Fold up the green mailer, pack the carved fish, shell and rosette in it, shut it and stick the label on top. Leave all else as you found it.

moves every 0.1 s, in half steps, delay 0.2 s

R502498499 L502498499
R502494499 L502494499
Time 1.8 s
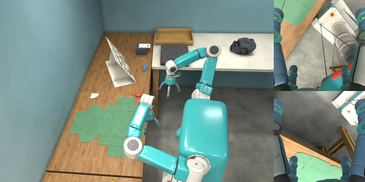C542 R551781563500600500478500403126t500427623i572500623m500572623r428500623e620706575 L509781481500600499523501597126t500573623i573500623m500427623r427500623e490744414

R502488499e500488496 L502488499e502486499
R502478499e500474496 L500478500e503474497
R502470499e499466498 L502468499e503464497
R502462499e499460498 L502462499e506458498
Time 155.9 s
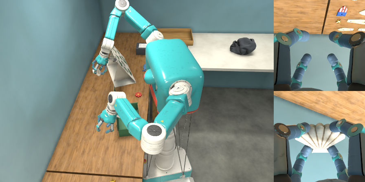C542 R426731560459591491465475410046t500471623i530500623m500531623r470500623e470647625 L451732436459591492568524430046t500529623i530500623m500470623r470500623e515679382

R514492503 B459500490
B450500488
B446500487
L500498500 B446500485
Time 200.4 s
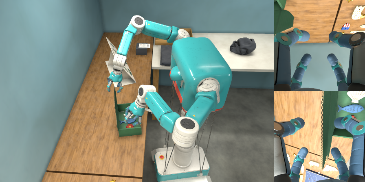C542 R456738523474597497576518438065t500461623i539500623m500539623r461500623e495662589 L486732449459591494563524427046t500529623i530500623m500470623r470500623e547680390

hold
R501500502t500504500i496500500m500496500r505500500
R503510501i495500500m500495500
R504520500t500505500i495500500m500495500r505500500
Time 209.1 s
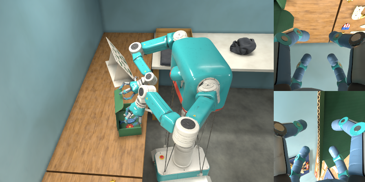C542 R469751524413548489542562433056t500465623i534500623m500534623r466500623e494719598 L487732449459591494563524426046t500529623i530500623m500470623r470500623e547680390

hold
hold
hold
R494500552484498478500 L499514529507526506500t500505500i505500500m500496500r495500500
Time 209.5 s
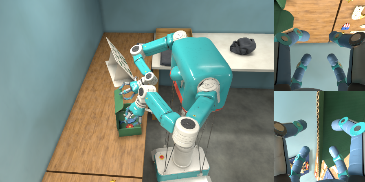C542 R470751524413548489542562433056t500465623i534500623m500534623r466500623e494721599 L487732449459591494563524427046t500529623i530500623m500470623r470500623e547680390

R487504605469496457500 L494532554511550511500
R486504627464494450500 L494538568514560514500i504500500m500496500
R486504623464494450500 L492538564514560514500
R483506611464494450500 L488540548514556512500
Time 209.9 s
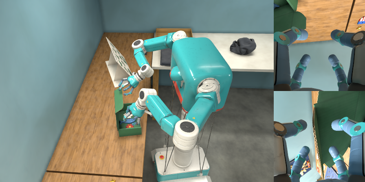C542 R467753542428565477556536426056t500465623i534500623m500534623r466500623e500718626 L485738459454588514537533413054t500534623i534500623m500467623r466500623e547686389

R477508596464494450500 L479542537512550512500
R465512567464494450500 L465544525511544511500
R453518537465496452500 L457542511509538507500
R440524512465496452500e495530489 L450542499508534508500
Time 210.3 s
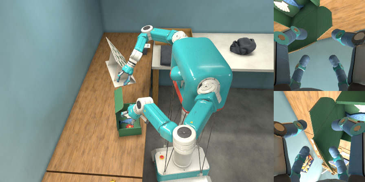C542 R463755562457578455565492425056t500465623i534500623m500534623r466500623e515706652 L480748468458582539499543410055t500534623i534500623m500466623r466500623e546694390

R431530496462496451500e480576458 L444546495508534508500
R453524491470496460500e479568455 L441548494508534508500
R482508494486496482500e488526477 L439546493508534510500
Re498506494 L456534494506526508500
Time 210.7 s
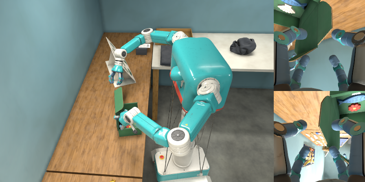C542 R450761562485574434558452434056t500465623i534500623m500534623r466500623e512716646 L468759468466577555474548416055t500534623i534500623m500466623r466500623e541702393

hold
L500498500
R503498501
Rm500499500 Li499500500m500501500r501500500
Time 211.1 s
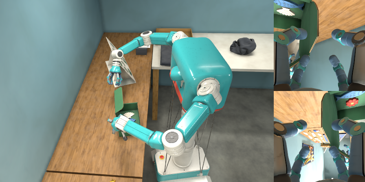C542 R450761562487573433558451435056t500465623i534500623m500534623r466500623e512717645 L462764468470574560463549421055t500534623i534500623m500466623r466500623e538709397

R503506492t500504500i495500500m500495500r504500500 L500506506t500496500i495500500m500505500r505500500
R505518481 L501518519
R506526472t500504500m500495500 L501526528t500496500i495500500m500505500r505500500
R505528470t500504500i495500500m500495500r504500500 L499528529t500496500i495500500m500505500r505500500
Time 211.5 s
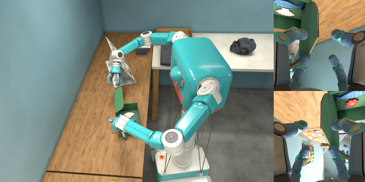C542 R450764560487573433558451435049t500468623i531500623m500531623r468500623e512719644 L462766469470574560463549421049t500531623i531500623m500469623r469500623e537710398

R506526472t500504500i496500500m500495500 L501528528t500496500i495500500m500505500r505500500
R507524475499500503500t500504500i496500500m500495500r504500500 L502526525t500496500i495500500m500505500r505500500e488508514
R508516482t500504500i495500500m500495500r504500500 L503516518t500496500i495500500m500505500r505500500e491504510
R509506490t500504500m500495500 L505504511t500496500i495500500m500505500r505500500
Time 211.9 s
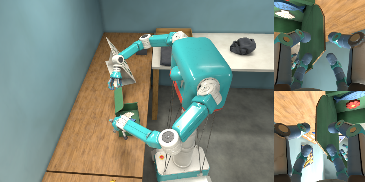C542 R451770554486573433558451435039t500473623i527500623m500526623r472500623e510723640 L462773475470574560463549421039t500527623i526500623m500474623r474500623e534713402

R510500498t500504500i495500500m500495500r504500500 L509500505t500496501i495500500m500505500r505500500
R509500501t500504500i495500500m500495500r504500500 L510500502t500496501i495500500m500505500r505500500
R509498501t500504500i495500500m500495500 L509498501t500495500i495500500m500505500r505500500
R509496501t500504500i495500500m500495500r504500500 L510496502t500494500i495500500m500505500r505500500
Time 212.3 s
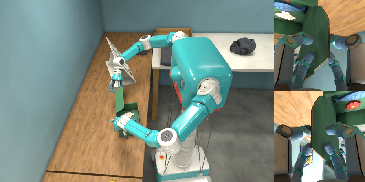C542 R452771552486573433558451435029t500478623i522500623m500520623r476500623e511723640 L463774477470574560463549421029t500522624i520500623m500480623r480500623e534714402

R510496502t500504500i495500500m500495500r504500500 L510496502t500494500i495500500m500506500r505500500
R509496501t500504500i495500500m500495500 L510496502t500494500i495500500m500506500r505500500
R509496501t500504500i495500500m500495500r504500500 L510496502t500494500i494500500m500506500r506500500
R509496501t500504501i495500500m500494500r504500501 L507496501t500494500i494500500m500506500r506500500
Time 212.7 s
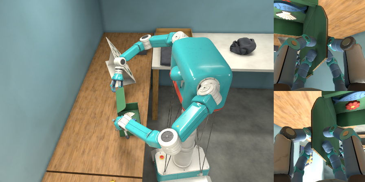C542 R454771553486573433558451435019t500482623i516500623m500515623r480500623e511723641 L465774477470574560463549421017t500516624i515500623m500486624r485500623e534713401

R508498499t500505500i495500500m500494499r504500500 L507498501t500498499i494500500m500502499r506500500
Rt500502500i495500500m500498499r505500500 Li494500500r506500500
Rt500500499i495500500r505500500 Li494500499r506500499
Ri494500500r505500500 Lt500496498i497500498m500505498r503500498
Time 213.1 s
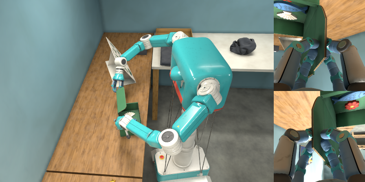C542 R455771553486573433558451435013t500485624i511500623m500511624r485500623e512723641 L466774478470574560463549421013t500514624i509500624m500487624r491500624e535713401

Ri494500500r505500500 Lt500484492i480500486m500523487r520500486
Rr505500500 Lt500473482i467500470m500536471r534500470
Ri499500499r505500500 Lt500470475i462500459m500540460r539500458
Rt500507497i488500493m500490495r510500495 Lt500472477m500538462
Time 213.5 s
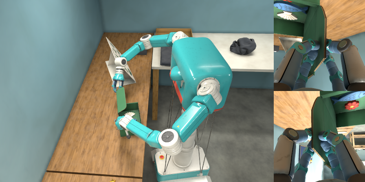C542 R455771552486573433558451435014t500484623i506500625m500512623r489500624e512723641 L466774478470574560463549421006t500510623i506500623m500491623r493500623e535713401

Rt500519489i471500478m500474482r526500481 Lt500476481i465500465m500535467r536500464
Rt500528480i461500461m500464467r536500464 L499496498499498503500t500480486i469500473m500531475r531500473
Rt500528478i460500456m500463463r538500460 Lt500477483i466500468m500534470r534500467
R503496503500504500500t500526479m500464464 L504496498498494501500t500474479i463500460m500537463r538500460
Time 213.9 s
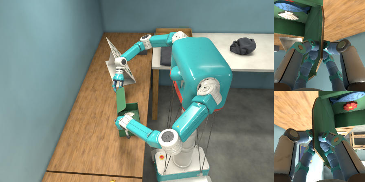C542 R455771552486573433558451435006t500488622i505500623m500508622r492500623e512723641 L466774478470574560462549421004t500509622i506500622m500491622r493500623e535713401

R509496501501518502500t500525480i461500457 L510498502498482501500m500537462r538500459
R514498498501532502500t500524481 L516498506499470503500i463500459
R518498497499536503500r537500461 L519498509499466503500r538500460
R520498496499536503500 L518498512501466502500
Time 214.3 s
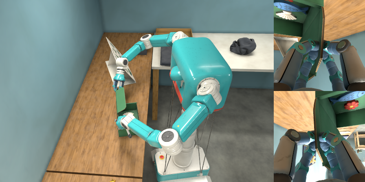C542 R457771552478573435550451429005t500490621i505500623m500508622r492500622e513723643 L467774479462574555472548417004t500509622i506500622m500491622r494500623e535711400

R519498494499536503500 L515498511501464502500
R518498492499536503500 L514498512499464503500
R518498490500536504500 L512498514500464504500
R515498489500536504500 L512496514500464504500
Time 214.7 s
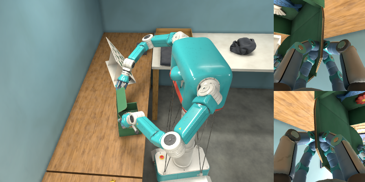C542 R460772551461572442530451418004t500490621i505500623m500507621r492500622e517727645 L470774481448573544493547412003t500509622i506500622m500492622r493500623e539719400

R514498488499536503500e510544476 L511498515502464504500
R514498486499536503500 L509498516502464504500
R514498486499536503500 L510498518499466503500
R514498486499536503500 L510498518499466503500e488538540
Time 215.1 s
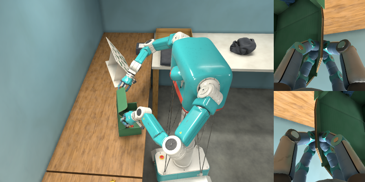C542 R463772549445570454508450414004t500490621i505500623m500507621r492500622e520737640 L472774483436571528515548414003t500508622i506500622m500492622r493500623e540730404

R514500486499534503500 L508500518501466502500e487536542
R511500485499534503500t500523482i460501456m501465465r537501460 L508500518501466502500
R510500483499536503500 L506500519501466502500
R510500483499536503500 L504500520502466504500
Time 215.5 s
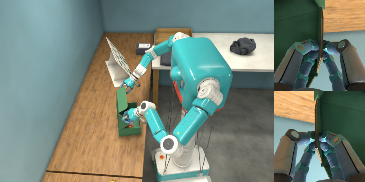C542 R465772547434568469486448416004t500490621i505500623m500507621r492500623e522746632 L473774486429570511536550421003t500508622i506500622m500492622r493500623e539738413

R510500483501534502500 L504500520499466503500t500475480m500537463r538499459
R511502485501534502500 L505502517499466503500
R512502486499530507500t500522483i460501455m501466466r538501459 L509504516500470506500
R515506489498524512500 L514506514498476512500m500536464r539499458
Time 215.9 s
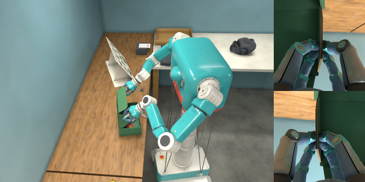C542 R466772545427567487465446424003t500490621i505500623m500507621r492500623e523754620 L474774489426567493554552434002t500508622i506500622m500493622r493500623e536745424

R524512494498514520500 L522512510496486521500
R528518499497506529500 L527518508494494528500
R531522502499502535500 L530522505494498533500e524520501
R529524503499500535500 L530526505493502535500e523520499
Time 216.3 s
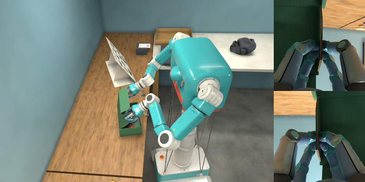C542 R470775544416555494464438430003t500490620i505500623m500506621r492500623e529759616 L477777491418555483553560440002t500508622i506500622m500493622r493500623e539751430

R526528504499498535500t500522484i460501455m501467467r538501458 L528528504492502534500
R524528505499498535500e531512513 L525530503492502534500
R523530503499498535500e527508508 L522532502492504534500
R519532505499498535500e525510503 L522534500490504532500t500476481m500535465r539499457
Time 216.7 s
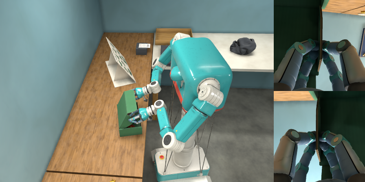C542 R475780545405531493482429432003t500490621i505500623m500506621r492500623e537763620 L483782491406531483534570437002t500508622i506500622m500493622r493500623e545755430

R519532505499496535500 L520534500490504532500
R517526504502496532500 L518530501493504529500
R509512501503498518500i460501454m501467467r538501457 L511516500495502515500
L504506500497500503500
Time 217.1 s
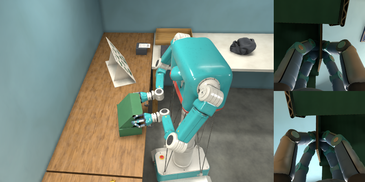C542 R479786546401505490503426432003t500490621i505500623m500506621r492500623e542765620 L487788492401506486514572432002t500508622i506500622m500493622r493500623e549759432

Rt500521484i460501454m501467467r538501457
Ri460501454m501467468r538501457
Ri460501454m501467468r539501457 Li462499458r539499456
R499496498t500521485i460501454m501467468r539501457
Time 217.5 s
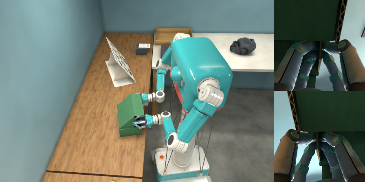C542 R480787546401503489505427432003t500490621i505500623m500506621r492500623e542765620 L488789492401503486512572432002t500508621i506500622m500493622r493500623e550760432

Ri460501454m501467468r539501457
Rt500517488i464501464m501472475r534501467
R502494499t500507496i483501489m501488492r516501490
R506494500t500499500i501500500m500501500r499500500
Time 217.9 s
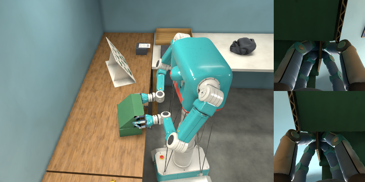C542 R480787546401503489505427432003t500490621i505500623m500506621r492500623e542765620 L488789492401503486512572432002t500508621i506500622m500493622r493500623e550760432

R513492501t500498500i502500500m500502500r498500500
R520490502t500497500i503500500m500503500r497500500
R533488506t500497499i503500499m500503499r497500499 Lt500476482m499535466r539499455
R544486512t500487500i518500498m500513500r487500499
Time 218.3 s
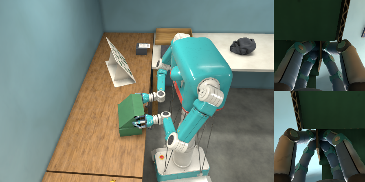C542 R482786546401503490505427432009t500487622i508500624m500509622r488500624e543765621 L488789492401503486512572432002t500508622i506500622m500493622r493500623e550760432

R546484522504500500500t500475501i526500499m500521502r476500499
R543484530511498500500t500472501i530500500m500528502r471500499e515490535
R529484529527492497500t500484501i521500500r480500500e498480542
R514484524546488496500t500495500i511500500m500514500r490500500e485474543
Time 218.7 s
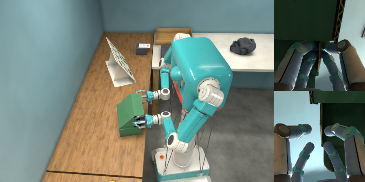C542 R492783550401504489505430429050t500464623i530500623m500527623r469500623e548765627 L488789492401504486512572432002t500508621i506500622m500493622r493500623e550760432

R504484520559484495500t500501501m500509500e476468542
R500484520565482495500e470464538 Lt500477483i462499457m499535467r540499454
R500484520567482494500m500501500e467462535
R500484520567482494500e464462528
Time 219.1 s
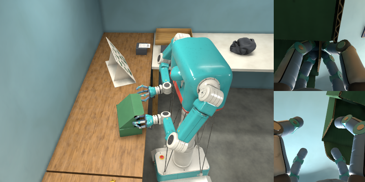C542 R494781555403514481513464408069t500459623i540500623m500542623r459500623e543758636 L488789492401504486512572432002t500508621i506500622m500493622r493500623e550760433

R499484518567482494500e462464522
R499484518569480493500m500499500e459464517
R499484518569480493500e459464511
R499484518567482494500e458464504
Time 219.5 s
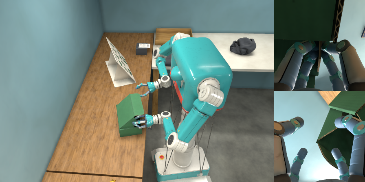C542 R494778559407530478526513404069t500460623i540500623m500542623r459500623e535749641 L488789492401504486512572432002t500508622i506500622m500493622r493500623e550760432

R498484516564482493500e457466496
R496482510560482488500e453468491 Li462499456m499535467r540499453
R487472499547486472500e442462481
R477462486532492456500e434456471
